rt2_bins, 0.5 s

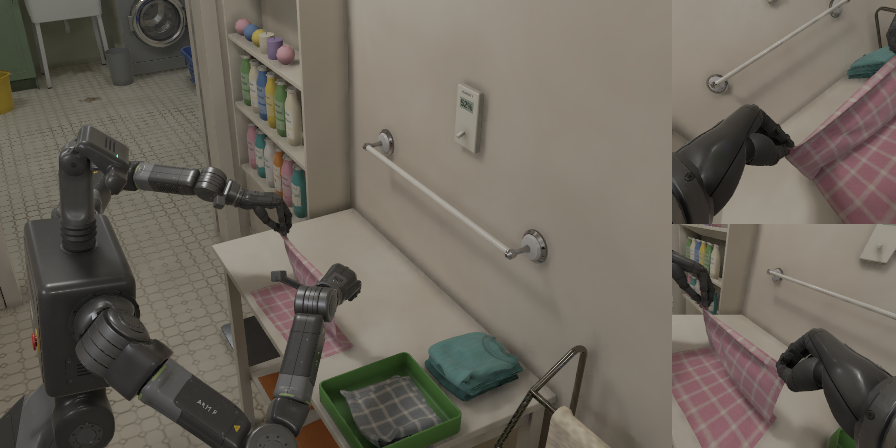R 551 -71 902, 20 52 -83, 79 41 45, 0, tips 16 49 121, 20 56 126, 4 54 126, -13 49 122, -27 50 110. L 555 236 903, 33 -29 -90, -87 28 -41, 0, tips 10 -44 124, 22 -48 125, 1 -53 128, -13 -46 122, -27 -49 109. Base. Camera 1 -1249 1841, 37 78 -50, 90 -44 -2

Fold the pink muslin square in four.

0 197 128 119 128 166 127 255 128 128 128 128 128 128 128 128 128 128 128 128 128 128 128 198 127 119 128 167 128 255 128 128 128 128 128 128 128 128 128 128 128 128 128 128 128 128 128 128
